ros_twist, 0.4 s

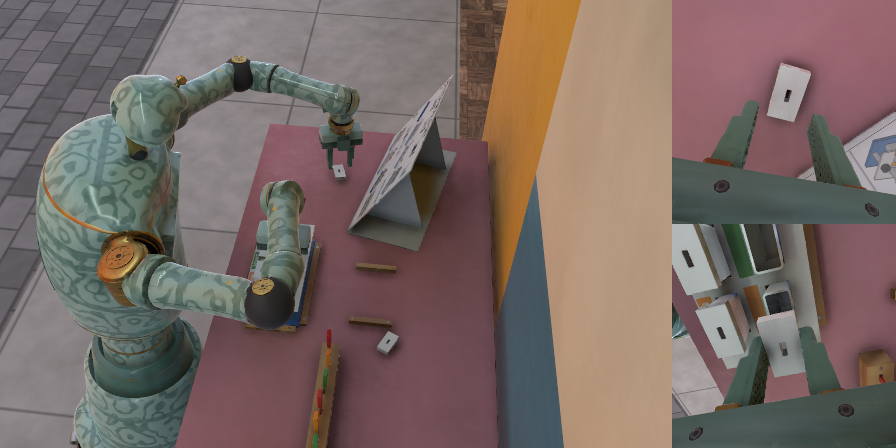R 397 -105 961, -1 0 -100, 98 -22 -1, 28. L 567 346 875, -1 -1 -100, 99 12 -1, 44. Base. Camera 386 -1251 2244, 8 70 -71, 100 -10 1

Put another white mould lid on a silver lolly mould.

right_twist: {linear: {x: 0.000, y: 0.000, z: 0.000}, angular: {x: 0.00, y: 0.00, z: 0.00}}
right_gripper: {position: 0.000}
left_twist: {linear: {x: 0.006, y: 0.012, z: -0.003}, angular: {x: 0.00, y: 0.00, z: 0.01}}
left_gripper: {position: 0.044}
cmd_vel: {linear: {x: 0.000, y: 0.000}, angular: {z: 0.000}}
